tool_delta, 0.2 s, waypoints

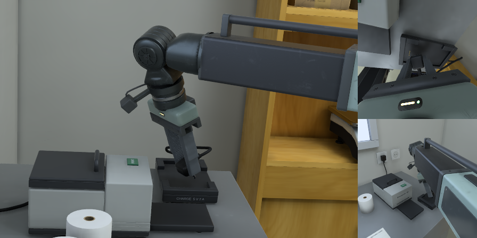R 49 393 1085, 31 93 20, -55 0 84, 35. Camera 455, 2 27 96, 100 -8 0

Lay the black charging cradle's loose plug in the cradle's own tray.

R501500505500500500490
